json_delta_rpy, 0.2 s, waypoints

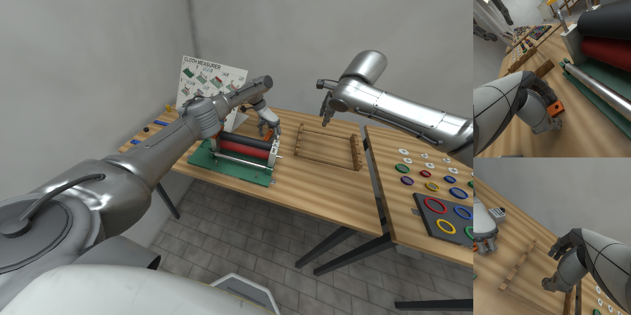R 757 -98 183, 0 0 -100, 100 0 0, 50, tips 13 18 134, 25 84 135, 6 84 135, -11 84 131. L 776 108 16, 0 -1 -100, 13 99 -1, 40, tips 14 -22 134, 25 -78 135, 7 -78 135, -11 -43 71. Base. Camera 131 28 544, 64 24 -73, 35 -94 0

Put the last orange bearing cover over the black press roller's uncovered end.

{"right": {"position": {"x": 0.4, "y": 0.1, "z": -0.1}, "rotation": {"roll": -0.1, "pitch": 0.0, "yaw": 0.0}, "thumb": {"thumb_x": -0.5, "thumb_y": -0.7, "thumb_z": 0.0}, "index": {"index_x": 0.0, "index_y": -0.1, "index_z": 0.0}, "middle": {"middle_x": 0.0, "middle_y": 0.1, "middle_z": 0.0}, "ring": {"ring_x": 0.0, "ring_y": -0.3, "ring_z": -0.1}}, "left": {"position": {"x": -0.4, "y": 0.9, "z": -3.5}, "rotation": {"roll": 0.2, "pitch": 0.0, "yaw": 0.0}, "grip": 0.29, "thumb": {"thumb_x": 1.0, "thumb_y": -4.0, "thumb_z": 1.0}, "index": {"index_x": -0.2, "index_y": 4.5, "index_z": 0.0}, "middle": {"middle_x": 0.0, "middle_y": 5.3, "middle_z": 0.0}, "ring": {"ring_x": 0.0, "ring_y": 0.7, "ring_z": 0.0}}, "base": {"forward": -0.1, "left": 0.0, "turn_left": 0.0}}
